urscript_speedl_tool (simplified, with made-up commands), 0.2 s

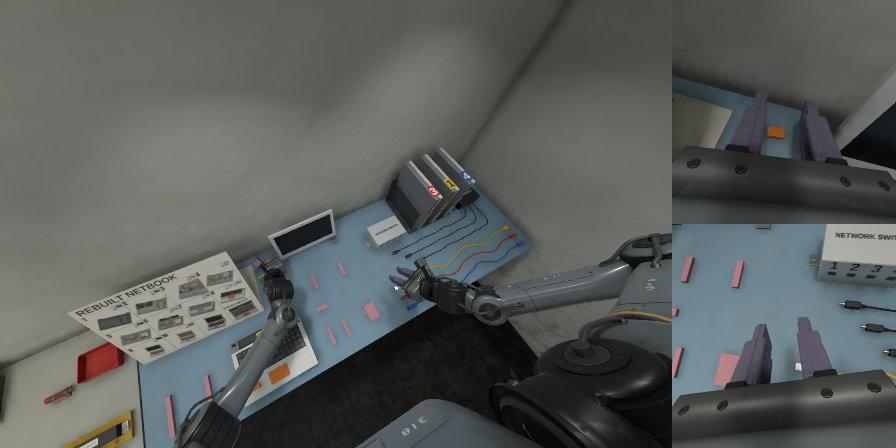R 209 763 200, -47 74 48, 71 0 70, 30. L -275 826 286, -49 49 72, 83 0 56, 36. Base. Camera 901, 0 89 46, 100 0 0

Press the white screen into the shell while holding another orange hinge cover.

right: speedl(in_tool([0.000, 0.000, 0.000, 0.00, 0.00, 0.00]), a=5)
right: rq_move(173)
left: speedl(in_tool([-0.024, 0.001, 0.017, 0.00, 0.00, 0.00]), a=5)
left: rq_move(158)
set_base([0.000, 0.000, 0.00])
